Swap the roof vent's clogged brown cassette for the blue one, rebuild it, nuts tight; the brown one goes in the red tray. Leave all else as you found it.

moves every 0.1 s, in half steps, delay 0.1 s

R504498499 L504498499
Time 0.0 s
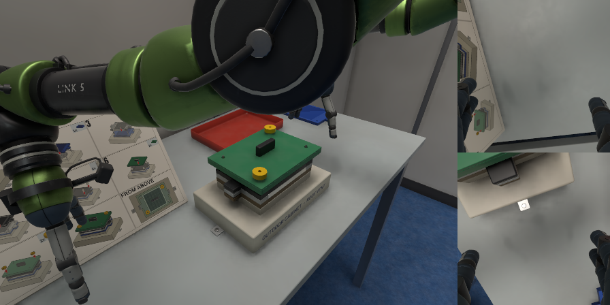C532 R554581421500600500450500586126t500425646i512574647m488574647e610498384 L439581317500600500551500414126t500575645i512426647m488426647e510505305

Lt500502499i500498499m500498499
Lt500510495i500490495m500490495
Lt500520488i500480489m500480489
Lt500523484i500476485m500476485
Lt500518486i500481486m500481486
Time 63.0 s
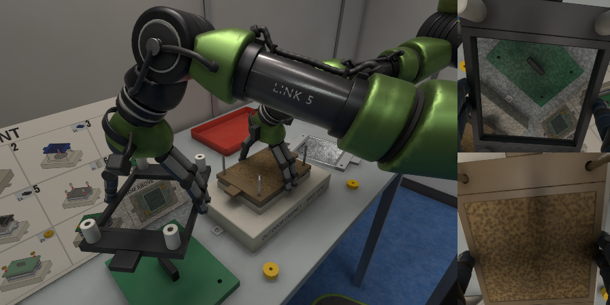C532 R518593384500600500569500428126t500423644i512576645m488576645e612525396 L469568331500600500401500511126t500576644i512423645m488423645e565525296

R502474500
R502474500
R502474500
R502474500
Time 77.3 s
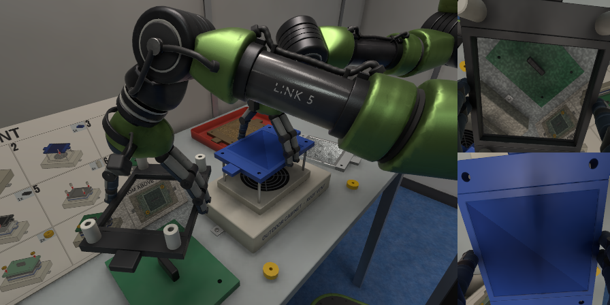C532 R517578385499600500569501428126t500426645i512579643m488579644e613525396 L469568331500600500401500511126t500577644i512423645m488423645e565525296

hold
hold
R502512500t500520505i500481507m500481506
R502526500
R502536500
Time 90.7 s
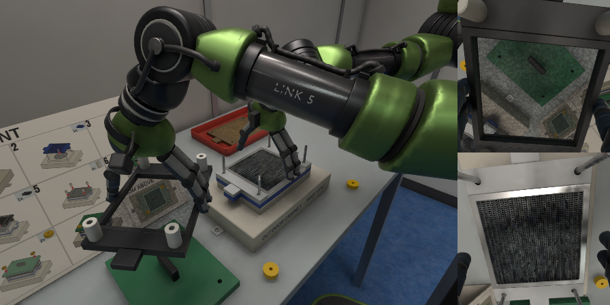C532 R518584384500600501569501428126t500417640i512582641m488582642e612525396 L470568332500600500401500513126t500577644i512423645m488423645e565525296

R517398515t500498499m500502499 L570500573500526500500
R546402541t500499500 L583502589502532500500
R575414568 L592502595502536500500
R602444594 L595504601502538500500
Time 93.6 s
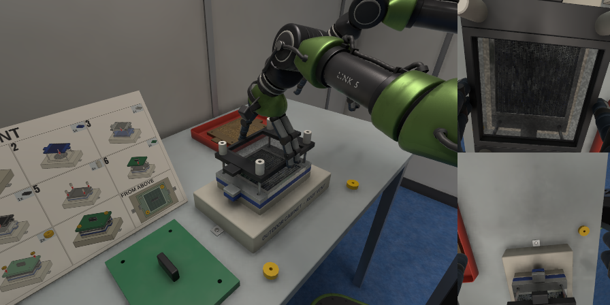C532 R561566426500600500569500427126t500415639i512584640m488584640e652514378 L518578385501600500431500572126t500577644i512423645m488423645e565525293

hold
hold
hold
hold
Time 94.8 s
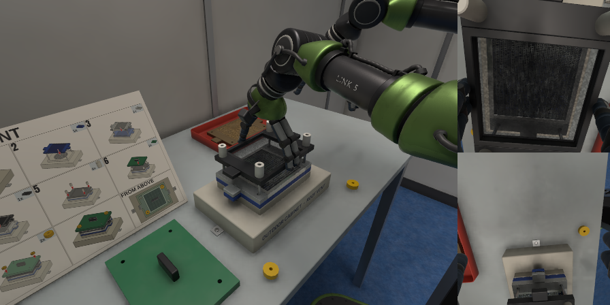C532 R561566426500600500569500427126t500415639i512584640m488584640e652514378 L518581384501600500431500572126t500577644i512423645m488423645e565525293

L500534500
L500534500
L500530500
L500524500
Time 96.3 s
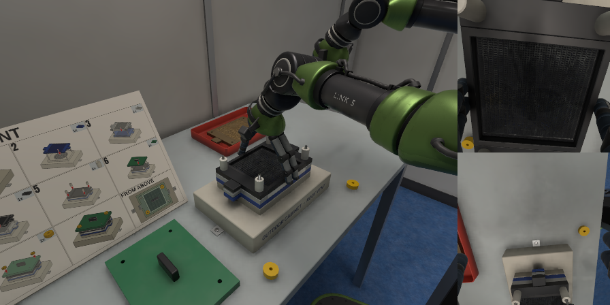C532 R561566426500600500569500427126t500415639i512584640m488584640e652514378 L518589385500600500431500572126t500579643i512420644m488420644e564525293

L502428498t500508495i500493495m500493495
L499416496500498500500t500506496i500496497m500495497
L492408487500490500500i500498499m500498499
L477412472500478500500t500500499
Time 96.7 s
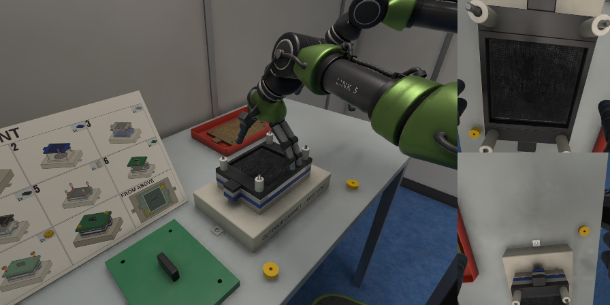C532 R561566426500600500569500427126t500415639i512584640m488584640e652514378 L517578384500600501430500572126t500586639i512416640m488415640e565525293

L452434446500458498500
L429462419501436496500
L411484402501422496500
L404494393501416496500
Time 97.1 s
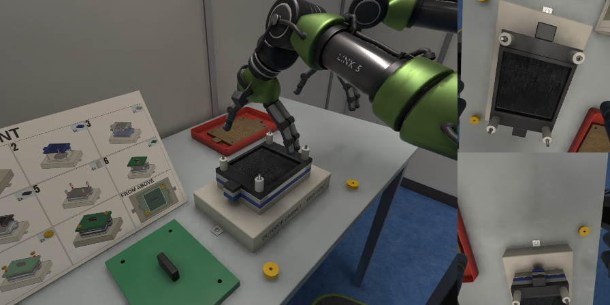C532 R562566426500600500569500427126t500415639i512584640m488584640e652514378 L511568378501600501418500557126t500585639i512416640m488416640e566525292

L401500392499414496500
L401504392499412496500
L401514392499412496500
L401528392499412496500
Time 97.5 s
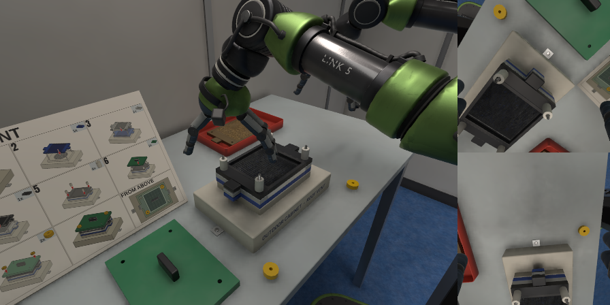C532 R561566426500600500569500427126t500415639i512584640m488584640e652514378 L494568358504600504400504507126t500585639i512416640m488416640e567525293

L403550391497414494500
L406570393497416494500
L411590402497422494500
L421600410497428494500
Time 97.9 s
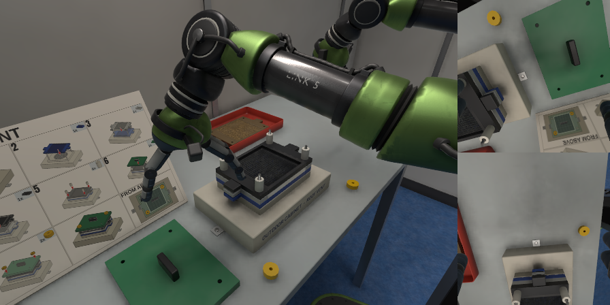C532 R561566426500600500569500427126t500415639i512584640m488584640e652514378 L478576341506600505409507460126t500585639i512416640m488416640e561525298

L436590428497444496500
L454570447498458498500
L474542468498476500500
L489522486498488500500
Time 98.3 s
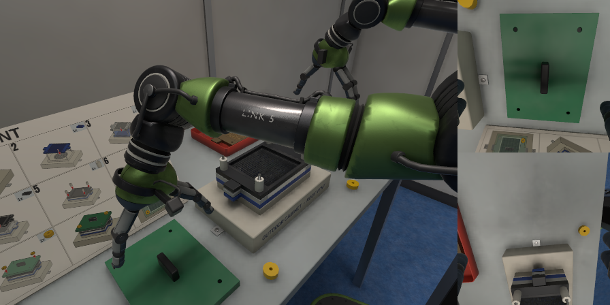C532 R561566426500600500569500427126t500415639i512584640m488584640e652514378 L468590330507600506426509434126t500585639i512416640m488416640e554525301

hold
hold
hold
L502498498
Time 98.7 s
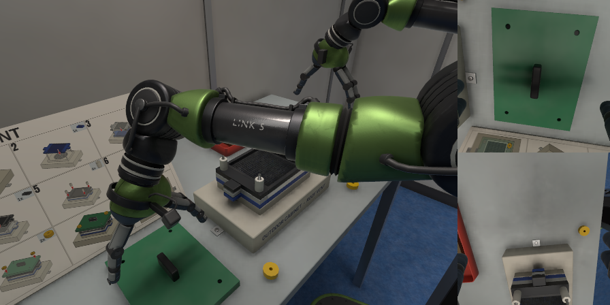C532 R561566426500600500569500427126t500415639i512584640m488584640e652514378 L467591329506600506428509431126t500585639i512416640m488416640e554525301

L502502498t500494504i500508505m500508505
L502508500t500491506i500511506m500511506
L502514500t500491506i500511505m500512505
L502518500t500490504i500511503m500511503
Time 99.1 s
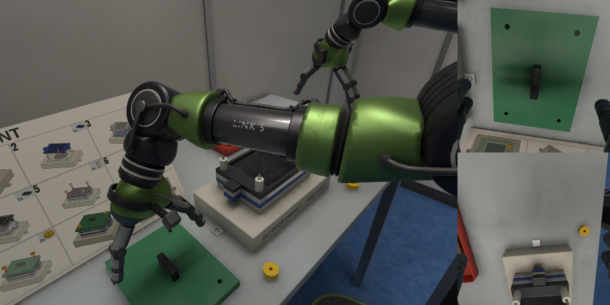C532 R561566426500600500569500427126t500415639i512584640m488584640e652514378 L467593329506600506428509431126t500578644i512425645m488425645e554525301

L502518500t500488501i500511501m500511501
L502520500t500488500i500513500m500513500
L502520500t500489500i500512500m500512500
L502520500t500488500i500512500m500512500
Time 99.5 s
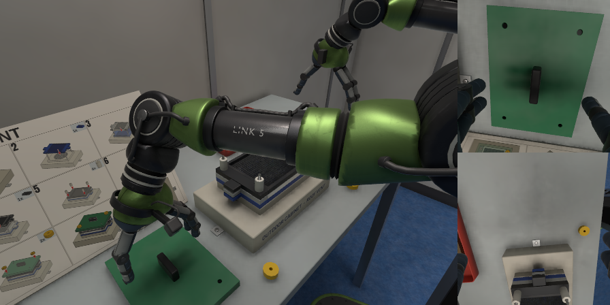C532 R561566426500600500569500427126t500415639i512584640m488584640e652514378 L467596329506600506428509431106t500564645i512440646m488441646e553525301

L502522500t500488500i500512500m500513500
L502522500t500489500i500512500m500512500
L502522500t500488500i500512500m500512500
L502522500t500488500i500512500m500512500
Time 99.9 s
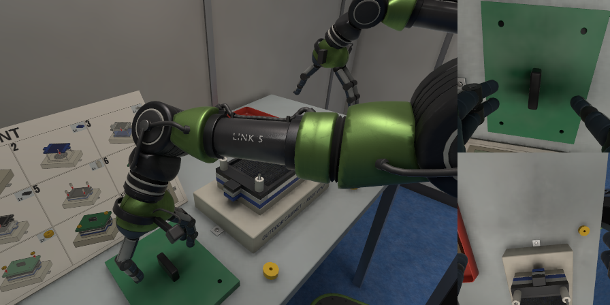C532 R561566426500600500569500427126t500415639i512584640m488584640e652514378 L467600329506600506428509432077t500549646i512454646m488455646e553525302

L502522500t500488500i500512500m500512500
L502522500t500488500i500512500m500512500
L502518500t500488500i500512500m500512500
L502514500t500488500i500510500m500505500
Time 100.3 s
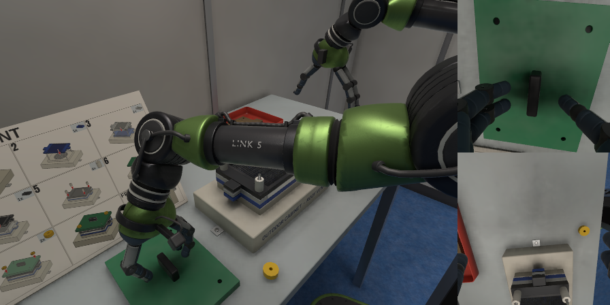C532 R561566426500600500569500427126t500415639i512584640m488584640e652514378 L467603329506600506428509432048t500534646i512469647m488469647e552524302

L502512500t500495500i500505500m500505500
L502510500t500498500i500501500m500501500
L502510498t500494498i500504499m500506499
L502508498t500497500i500502500m500502500
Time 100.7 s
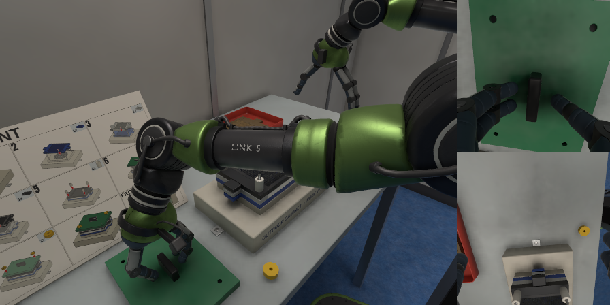C532 R561566426500600500569500427126t500415639i512584640m488584640e652514378 L467605329506600506428509432037t500528645i512474646m488473646e551524302

L502506498t500494498i500504499m500504499
Lt500501501i500500501m500500501
hold
L502500500
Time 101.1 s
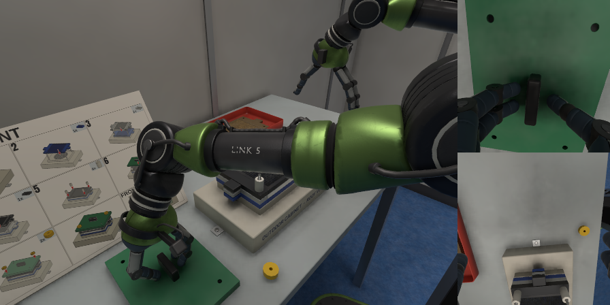C532 R561566426500600500569500427126t500415639i512584640m488584640e652514378 L467606329506600506428509432033t500526646i512475647m488475647e551524302

Lt500501500i500499500
hold
Lt500495500i500505500m500505500
Lm500506500
Lt500495500i500506500m500506500
L502498502t500495500i500506500m500506500
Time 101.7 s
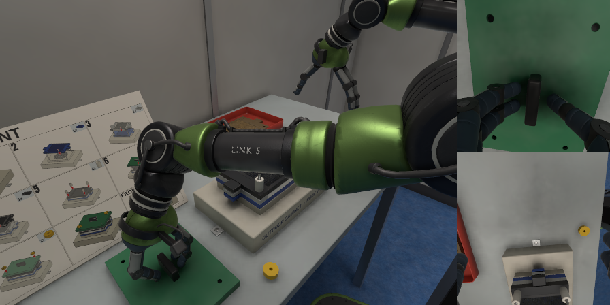C532 R561566426500600500569500427126t500415639i512584640m488584640e652514378 L467607329506600506428509432026t500522646i512479647m488479647e551524302

Lt500495500i500506500m500506500
Lt500495500i500506500m500506500
Lt500495500i500506500m500506500
Lt500495500i500506500m500506500
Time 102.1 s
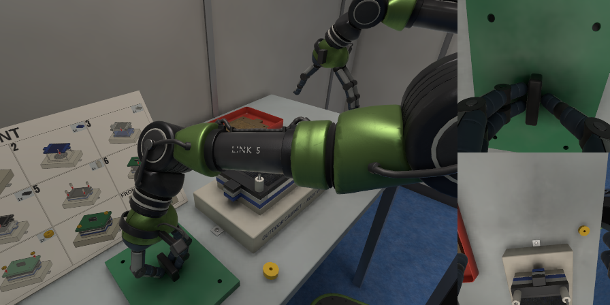C532 R561566426500600500569500427126t500415639i512584640m488584640e652514378 L467606329506600506428509432015t500517646i512485647m488485647e551524302

Lt500499500i500502499m500502499
Lt500488494i500510495m500511495
Lt500476487i500519490m500519490
Lt500469480i500525486m500526486
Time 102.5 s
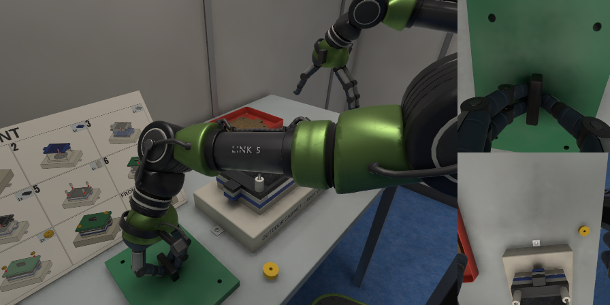C532 R561566426500600500569500427126t500415639i512584640m488584640e652514378 L467607329506600506428509432008t500514645i512488646m488488647e551524302

Lt500470482
Li500525488
L502490500
L504470501500502500500
L507444505500506500500
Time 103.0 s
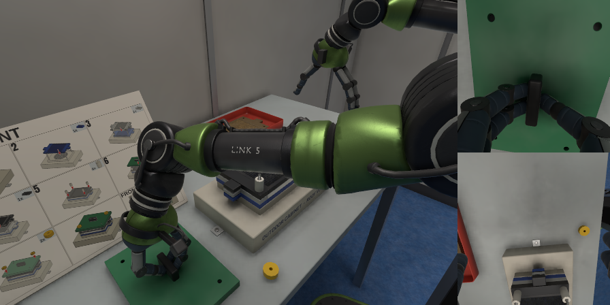C532 R561566426500600500569500427126t500415639i512584640m488584640e652514378 L467606329506600506428509432007t500513644i512488646m488488646e551524302

L520408519500518502500
L535376534500530502500
L547350548500540502500
L555338555498546502500
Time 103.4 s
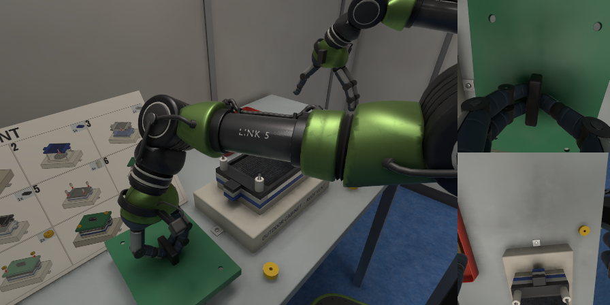C532 R561566426501600500569500427126t500415639i512584640m488584640e652514378 L470591333506600505421508440007t500513644i512488646m488488646e558525300

L560334560498550500500
L563340566498554500500
L575362578500564500500
L585394590500574500500
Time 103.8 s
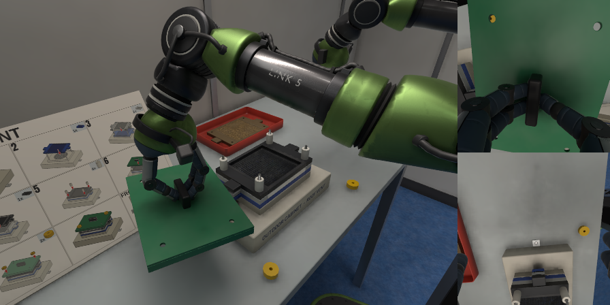C532 R561566426500600500569500427126t500415639i512584640m488584640e652514378 L479565343506600502407506464007t500513644i512488646m488488646e561525298

L595440601500584500500
L602484608500590500500
L605518611500592498500
L607536613500592498500
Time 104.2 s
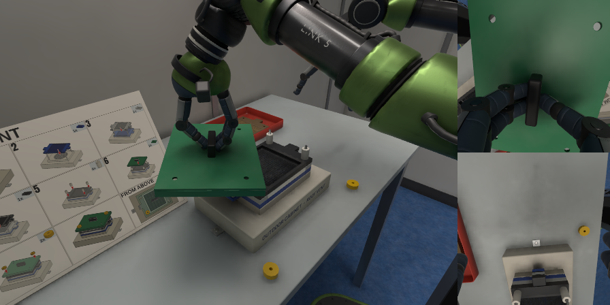C532 R561566426501600500569500427126t500415639i512584640m488584640e652514378 L494556359506600499401506509007t500513644i512488646m488488646e563525296

L606544613499592496500
L602544608499590496500
L588540592501576496500
L568530573501560496500
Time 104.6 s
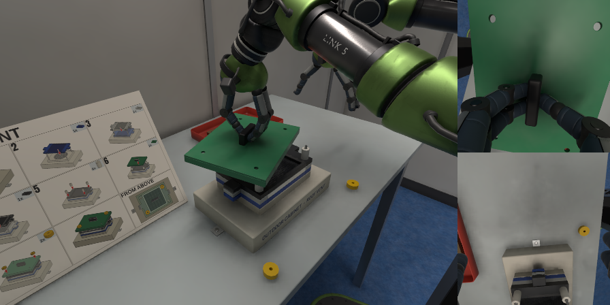C532 R561566426500600500569500427126t500415639i512584640m488584640e652514378 L511563377506600494418508556007t500513644i512488646m488488646e563525297

L543520545501538496500
L523510524t500472483i500526486
hold
hold
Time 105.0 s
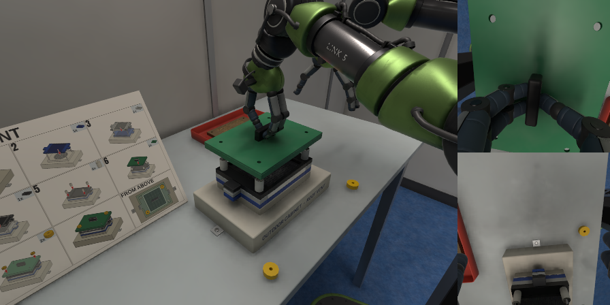C532 R561566426500600500569500427126t500415639i512584640m488584640e652514378 L518566384506600493431509572007t500513644i512488646m488488646e562525299

L502498500502500500500
hold
L502506498
L502520500498498498500
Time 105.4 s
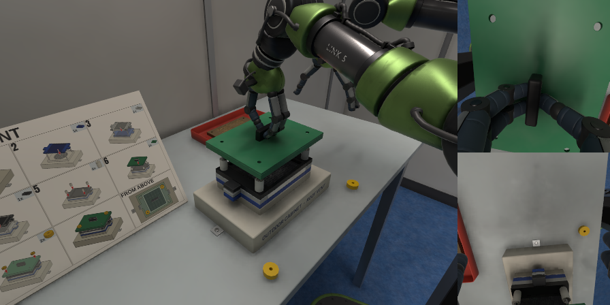C532 R561566426500600500569500427126t500415639i512584640m488584640e652514378 L518566385506600494432509573007t500513644i512488646m488488646e562525298

L502532500496498499500
L502536500494498499500
L502532500
L502528500
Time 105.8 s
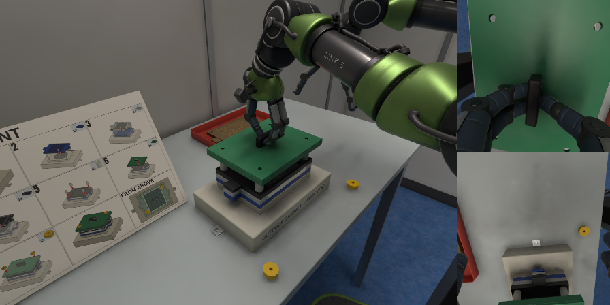C532 R561566426500600500569500427126t500415639i512584640m488584640e652514378 L518572385507599491431511572007t500513644i512488646m488488646e562525299

L502522498
L502520498
L502516498
hold
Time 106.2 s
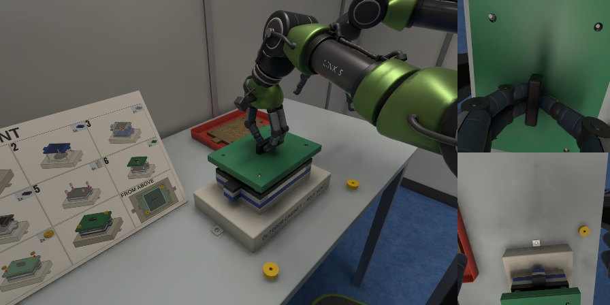C532 R561566426500600500569500427126t500415639i512584640m488584640e652514378 L518576385507599491431512571007t500513644i512488646m488488646e562525299

hold
hold
R509514482t500501501i500499501m500499501 Lt500475486i500523488m500524488
R518532462t500509506i500491506m500490506 L502502498t500488495i500511496m500511496
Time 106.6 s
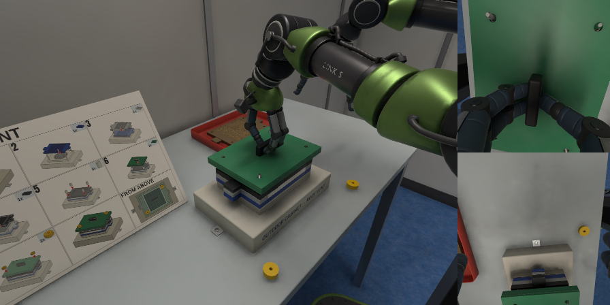C532 R562566425500600500569500427126t500415639i512584640m488584641e653514378 L518576385507599491431512572007t500513644i512488646m488488646e562525299

R529558436498498498500t500512506i500489506m500488506 Lt500501500i500499500m500499500
R537576414t500513505i500487505m500487505 L502498498t500502500i500498500m500498500
R545588401495498497500t500512502i500487502m500489502 L502478498t500502500i500497500m500497500
R546594394t500513501i500488501m500487501 L502454500t500503500i500497500m500497500
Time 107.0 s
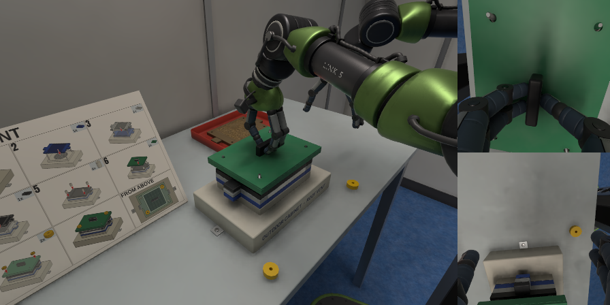C532 R567577413502600499569498428123t500429646i512569647m488570647e663510388 L518576384507599491431512571013t500516645i512486647m488486647e562525299

R546594394495500497500t500511500i500488500m500488500 L500420500t500510500i500490500m500490500
R545590399t500511500i500489500m500489500 L499396496t500515501i500486500m500485500
R536574416t500510500i500489500m500489500 L496380468500494500500t500511501i500488500m500488500
R527556436t500510500i500489500m500489500 L496378432500486502500
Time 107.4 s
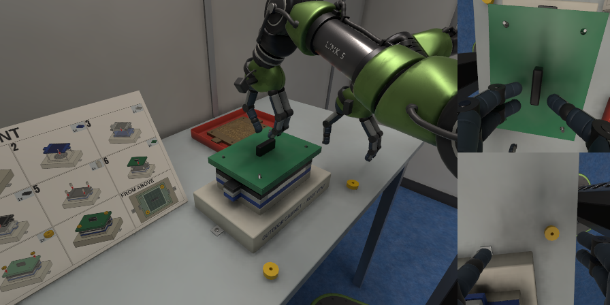C532 R574592397503600497569496428094t500444646i512555647m488555647e661509415 L518561384507599491431511571038t500529645i512474647m488473647e561525300

R517532458t500510500i500489500m500489500 L494404387503474504500t500502500
Rt500510500i500489500m500489500 L492440353503468504500
Rt500510500i500489500m500489500 L493488335503464504500i500499500
R503500493t500511500i500488500m500488500 L493530333503464504500
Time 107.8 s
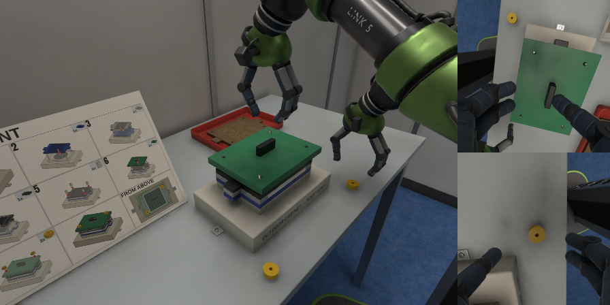C532 R576596393503600497569496428069t500456646i512542647m488542647e656510423 L516549364506600494420508560042t500530645i512471647m488471647e568525288

Rt500511500i500488500m500488500 L494574351503466504500
Rt500501499i500499499m500499499 L494608375503470504500
Rt500508498i500494499m500494499 L495636401501478504500
Rt500503500i500499500m500499500 L496652421501482504500
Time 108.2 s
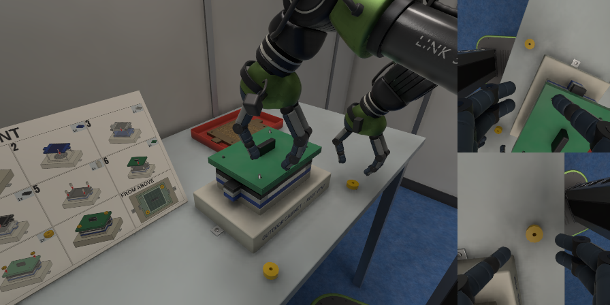C532 R576596392503600497569496428053t500464645i512534646m488534646e656510423 L515564342506600497411506545042t500530645i512471647m488471647e585519272

Rt500508499i500493499m500493499 L499656435500486502500
Rt500501500i500498500m500498500 L498652443502488502500
Rt500505499i500496499m500496499 L500628453502490502500
Rt500500501i500500501m500500501 L500598464502492502500
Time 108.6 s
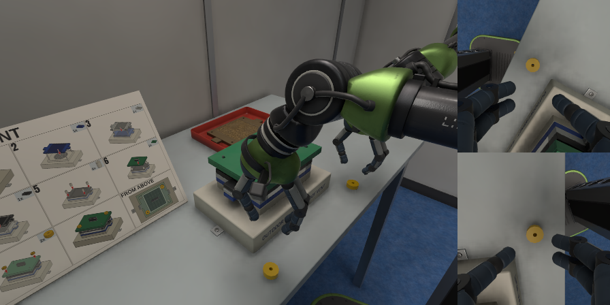C532 R576596392503600497569496428043t500470645i512529646m488529646e656510423 L515586333505600498408506539043t500530645i512471647m488471647e591517271

L500560478
hold
hold
R500500500
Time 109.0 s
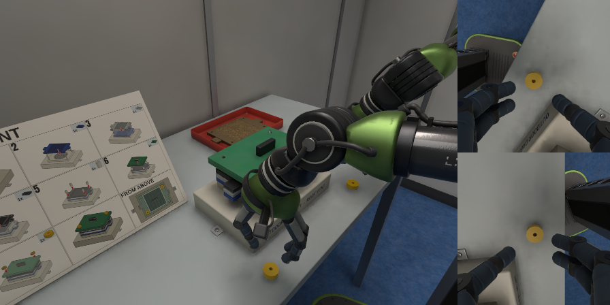C532 R576596392503600497569496428043t500470646i512529647m488529647e656510423 L515596330505600499407505536043t500530645i512471647m488471647e594517272

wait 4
R500500498
hold
R498500498
hold
hold
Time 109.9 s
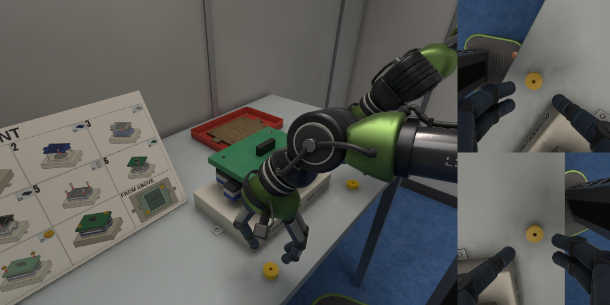C532 R576596392503600497569496428043t500470646i512529647m488529647e656510423 L515596330505600499407505536043t500530645i512471647m488471647e594517272

hold
R502520498498500498500 L500522498
R504544497 L500544498498500500500
R504564497 L500566498
R502572498 L500572500
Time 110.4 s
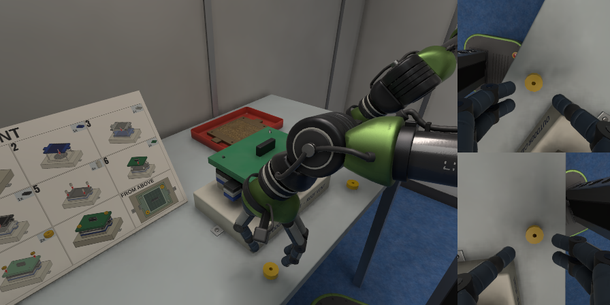C532 R576600392504600496569495428043t500470646i512529647m488529647e654511422 L515600330505600498407505536043t500530645i512471647m488471647e592517273

R502564498 L500564500
R502550500 L500550500
R502530500
R502514500 L500514498
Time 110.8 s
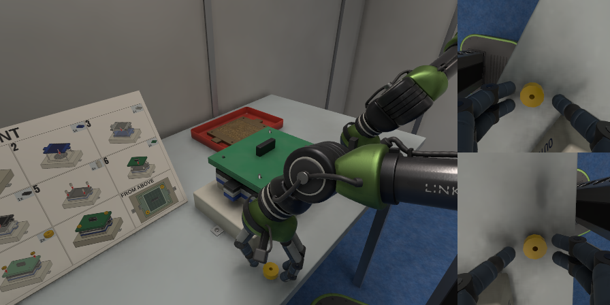C532 R577610392504600496569494428043t500470646i512529647m488529647e652513420 L515610330505600498407505536043t500530645i512471647m488471647e590519275

hold
hold
hold
R500504500t500505500i500494500m500494500 Lt500496500i500505500m500506500
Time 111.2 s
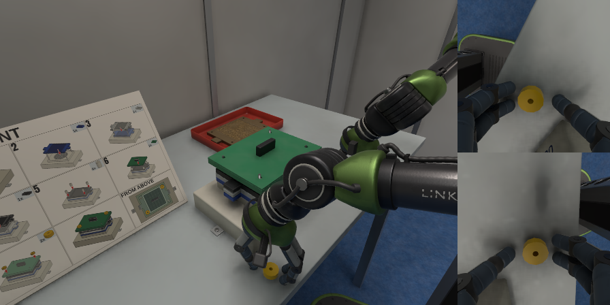C532 R577611392504600496569495428043t500470646i512529647m488529647e651513420 L515611330504600498407505536043t500530645i512471647m488471647e590519275

R500506500 L502504498
Rt500505500i500494500m500494500 Lt500496500i500505500
Rt500505500i500494500m500494500 Lt500496500i500505500m500506500
Rt500505500i500494500m500494500 Lt500496500i500505500m500506500
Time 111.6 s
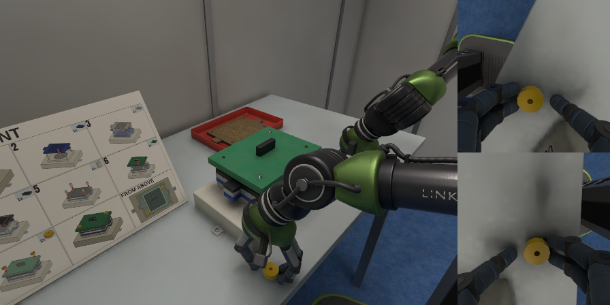C532 R576611392503600496569495428034t500472646i512523647m488523647e651513420 L514611330504600498407504536034t500528645i512475647m488476647e590519275

Rt500505500i500494500m500494500 Lt500496500i500505500m500506500
Rt500505500i500494500m500494500 Lt500496500i500505500m500506500
Rt500505500i500494500m500494500 Lt500496501i500505500m500506500
R502504498t500501500i500497500m500497500 L502500500t500496501i500505500m500506500
